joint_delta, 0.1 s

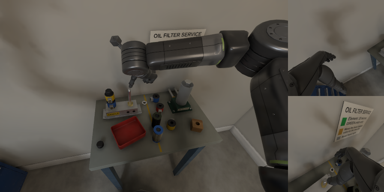R joints 119 25 -104 106 67 -93 142, 550 -93 987, 32 22 -92, 56 -83 0, 75, tips 15 1 125, 23 92 126, 6 91 125, -10 40 66, -21 39 59. L joints 120 63 -64 94 85 -104 29, 467 369 1188, 0 0 -100, -100 0 0, 96, tips 15 12 123, 21 -106 124, 4 -106 125, -13 -107 122, -28 -104 102. Torso joints 218. Base. Head -12 38. Camera 134 -17 1308, 69 -17 -70, -21 -98 3

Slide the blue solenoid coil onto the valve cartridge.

R503500480464526507409484t500508500i500492500m500492500r500500500l500500500 L502499500499500499500500 T499 B500500500
